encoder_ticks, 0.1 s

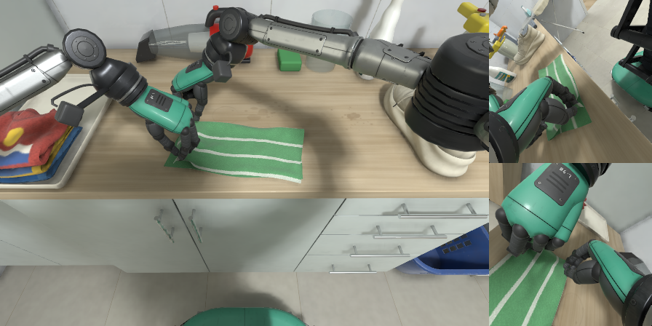R joints 92 9 -93 61 113 -54 -40, 551 118 922, -2 4 -100, 10 99 4, 0, tips 16 44 124, 23 53 125, 6 51 125, -10 40 61, -21 39 55. L joints 65 54 -59 106 100 -76 -53, 443 135 922, 4 3 -100, 12 99 4, 0, tips 16 -40 123, 23 -53 125, 7 -53 124, -10 -43 56, -22 -42 51. Torso joints 248. Base. Head 0 46. Camera 131 0 1292, 60 0 -80, 0 -100 0
3100,2147,995,2743,3336,1436,1588,0,16,44,124,23,53,125,6,51,125,-10,40,61,-21,39,55,2787,2666,1381,3259,3184,1186,1445,0,16,-40,123,23,-53,125,7,-53,124,-10,-43,56,-22,-42,51,248,0,0,2048,2049,2570

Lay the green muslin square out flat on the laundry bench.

3100,2147,995,2742,3336,1436,1588,0,15,47,123,23,52,124,6,49,124,-10,41,60,-21,40,55,2786,2666,1380,3258,3184,1187,1444,0,17,-59,115,21,-44,121,6,-44,120,-11,-42,56,-22,-42,50,248,0,0,2048,2049,2570
